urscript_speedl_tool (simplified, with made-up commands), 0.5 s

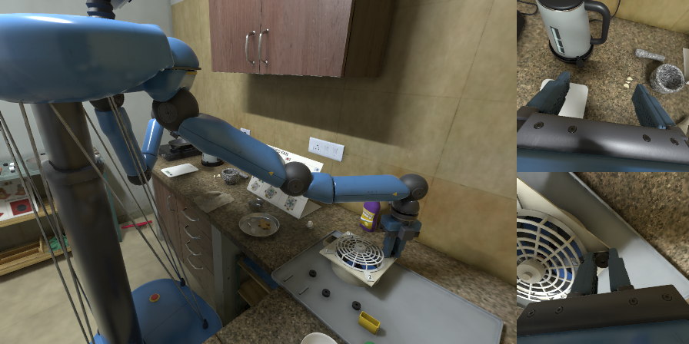R 426 505 591, -1 100 0, 100 1 1, 21. L -370 369 1318, 53 71 47, 67 0 -75, 94. Base. Camera 1326, 1 39 92, 100 -3 0

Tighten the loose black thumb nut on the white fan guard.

right: speedl(in_tool([0.000, 0.000, 0.000, 0.00, 0.00, 0.01]), a=5)
right: rq_move(158)
left: speedl(in_tool([0.000, 0.000, 0.000, 0.00, 0.00, 0.00]), a=5)
left: rq_move(0)
set_base([0.000, 0.000, 0.000])
